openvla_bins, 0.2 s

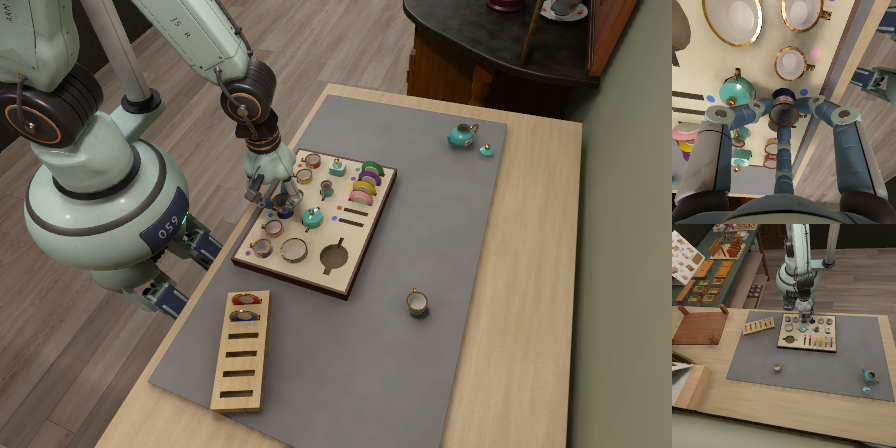R -110 -50 801, 8 59 80, -74 -50 44, 30, tips 0 -23 146, 20 12 146, -20 12 146. Base. Camera 682, -8 -59 -80

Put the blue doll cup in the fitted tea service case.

129 130 130 128 126 125 28 128 128 128 128 128 128 128 128 128 128 128 128
